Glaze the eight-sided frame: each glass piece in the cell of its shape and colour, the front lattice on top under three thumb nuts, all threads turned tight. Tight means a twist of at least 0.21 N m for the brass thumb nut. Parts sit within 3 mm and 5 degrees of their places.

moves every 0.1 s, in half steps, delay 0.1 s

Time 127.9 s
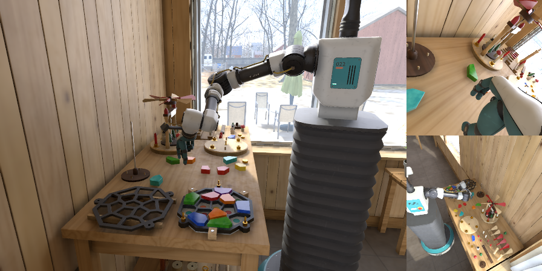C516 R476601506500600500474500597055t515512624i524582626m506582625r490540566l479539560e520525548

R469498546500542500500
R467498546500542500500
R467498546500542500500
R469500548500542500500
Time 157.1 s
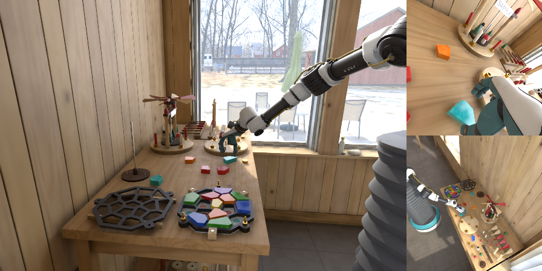C516 R530608544500600500433500575064t515507624i524586625m506587625r490540566l479539559e606516489

R503508495t500505500i500495500m500495500
R503522495
R504530493i500495500m500495500
R501522494t500504500i500495500m500495500
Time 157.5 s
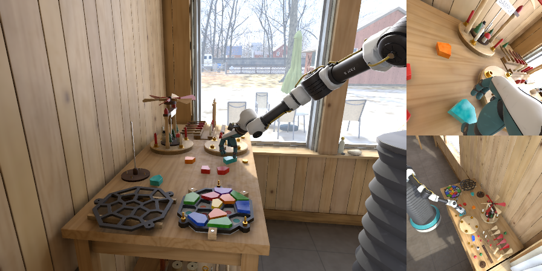C516 R531612544500600500433500575055t515512625i524582625m506582625r490540566l479539559e606522486

R501512494t500504500i500495500m500495500
R501502494t500504500i500495500m500495500
Rt500504500i500495500m500495500
R503494495t500504500i500495500m500495500
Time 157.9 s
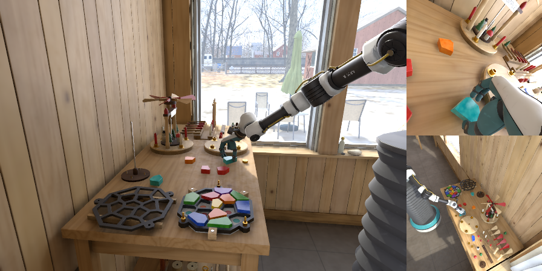C516 R530614543500600500433500575045t515516625i524576625m506576625r490540566l479539559e606526484

Rt500504500i500495500m500495500
Rt499500500i500498500m500495500
Rt500499500i500501500m500495500
Rm500495500
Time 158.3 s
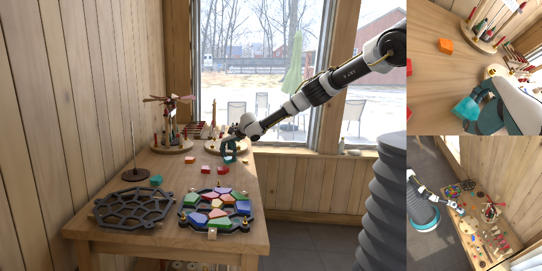C516 R531614543500600500433500575040t515517625i524573625m506570625r490540566l479539559e606526485

Rm500495500
Rt500506499i500497499m500499499
Rt500512498i499494499m500498498r500500498l500500498
Rt500516498i499493499m500496498r500500497
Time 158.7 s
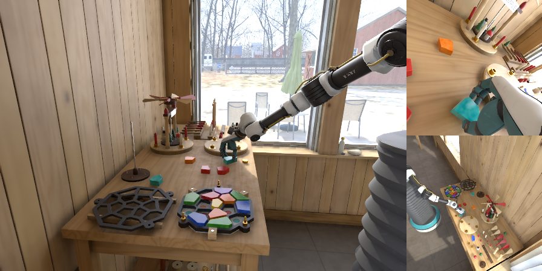C516 R531614543500600500433500575038t515518624i524573625m506569625r490540566l479539559e606526485

Rt501513498m500494498l501500497
R502492492t501513498i499493499m500493498r500500497
R502490490m500492498r500500497l501501498
Rt501514498l500500498
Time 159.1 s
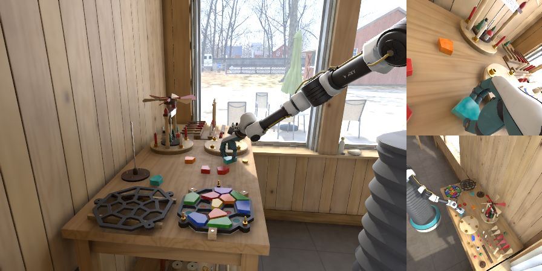C516 R531614543500600500434500575037t515519624i523572625m506568625r490540562l479539556e606526485

Rr500500497l500500498
Rl500500498
Rr500501497l500501498
R503488497
R503472497
